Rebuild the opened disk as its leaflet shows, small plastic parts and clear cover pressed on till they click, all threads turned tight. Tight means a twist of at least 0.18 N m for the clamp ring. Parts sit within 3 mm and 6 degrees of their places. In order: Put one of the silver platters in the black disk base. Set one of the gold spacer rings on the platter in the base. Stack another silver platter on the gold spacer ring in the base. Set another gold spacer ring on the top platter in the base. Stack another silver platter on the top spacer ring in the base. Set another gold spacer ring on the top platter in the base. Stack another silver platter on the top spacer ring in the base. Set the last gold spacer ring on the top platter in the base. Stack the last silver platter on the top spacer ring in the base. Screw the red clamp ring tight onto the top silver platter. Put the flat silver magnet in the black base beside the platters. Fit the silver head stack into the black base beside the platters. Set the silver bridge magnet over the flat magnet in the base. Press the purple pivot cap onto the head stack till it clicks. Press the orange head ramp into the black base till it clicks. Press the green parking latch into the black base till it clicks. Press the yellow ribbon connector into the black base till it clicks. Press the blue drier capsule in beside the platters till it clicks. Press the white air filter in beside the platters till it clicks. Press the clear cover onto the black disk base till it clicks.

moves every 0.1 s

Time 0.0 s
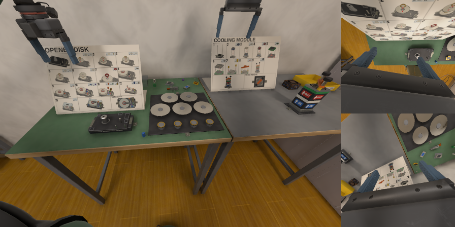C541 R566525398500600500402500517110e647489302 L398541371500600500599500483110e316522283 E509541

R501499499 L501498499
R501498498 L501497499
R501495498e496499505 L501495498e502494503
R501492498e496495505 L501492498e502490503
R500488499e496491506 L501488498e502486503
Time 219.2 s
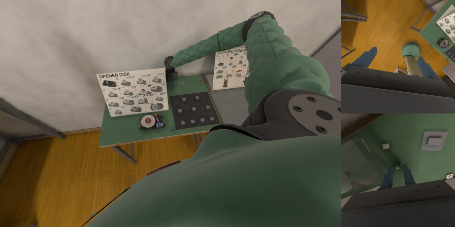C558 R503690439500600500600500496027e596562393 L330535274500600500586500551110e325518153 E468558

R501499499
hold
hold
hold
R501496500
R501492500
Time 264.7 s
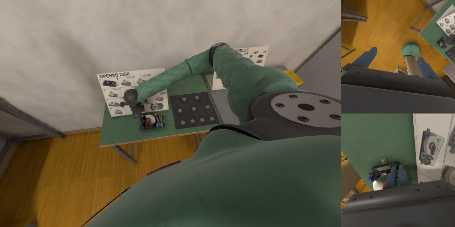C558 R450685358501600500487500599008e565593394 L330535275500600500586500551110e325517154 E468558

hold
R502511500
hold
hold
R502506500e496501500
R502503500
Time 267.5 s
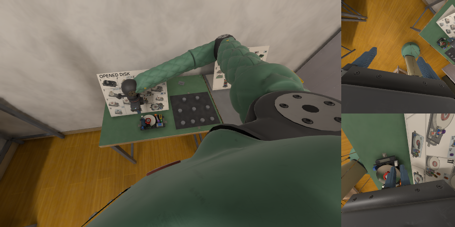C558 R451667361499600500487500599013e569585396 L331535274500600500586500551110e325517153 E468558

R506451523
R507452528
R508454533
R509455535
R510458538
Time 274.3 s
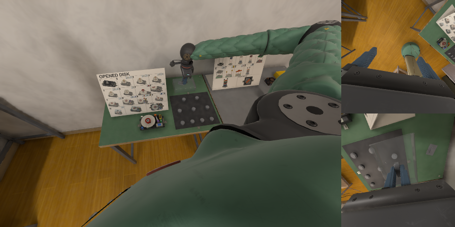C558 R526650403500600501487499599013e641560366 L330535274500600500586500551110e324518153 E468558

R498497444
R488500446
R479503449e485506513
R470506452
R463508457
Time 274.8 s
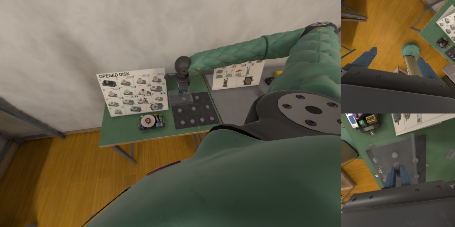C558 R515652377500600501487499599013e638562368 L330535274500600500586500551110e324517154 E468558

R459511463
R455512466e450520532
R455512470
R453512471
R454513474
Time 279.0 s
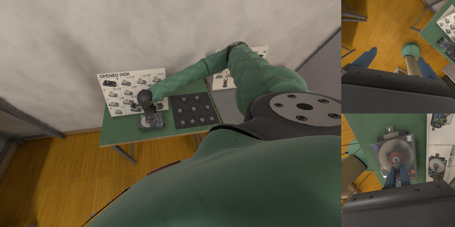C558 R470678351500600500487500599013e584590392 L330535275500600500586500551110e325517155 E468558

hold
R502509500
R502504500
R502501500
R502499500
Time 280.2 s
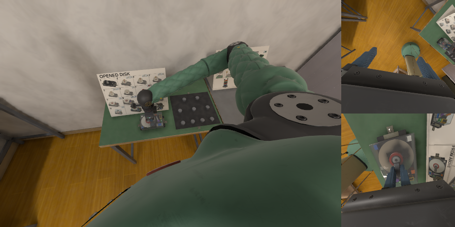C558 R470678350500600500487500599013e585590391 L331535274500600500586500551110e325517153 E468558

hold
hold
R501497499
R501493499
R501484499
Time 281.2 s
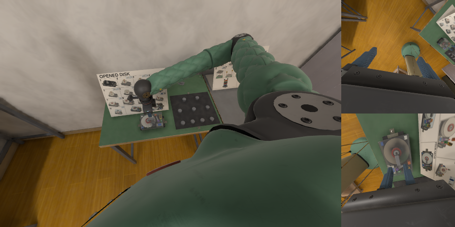C558 R470659350500600500487500599028e587581393 L330535274500600500586500551110e325517153 E468558

R501470499
R501476500
R501483500
R502489500
R502494500
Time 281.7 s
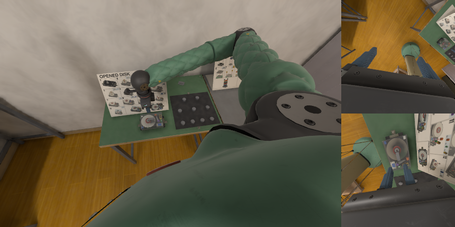C558 R470648350500600500487500599028e587577394 L330535274500600500586500551110e325517153 E468558

hold
hold
hold
hold
hold
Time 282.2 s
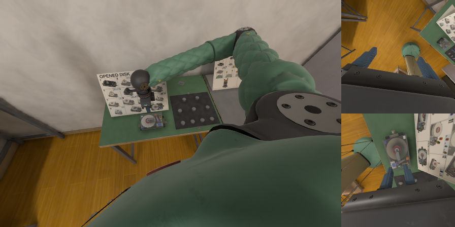C558 R470648350500600500487500599028e587577394 L330535274500600500586500551110e325518153 E468558

hold
hold
hold
hold
hold
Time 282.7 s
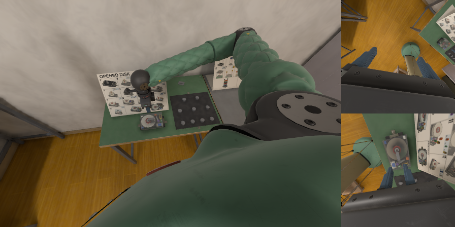C558 R470648350500600500487500599028e587577394 L330535274500600500586500551110e325518153 E468558

done
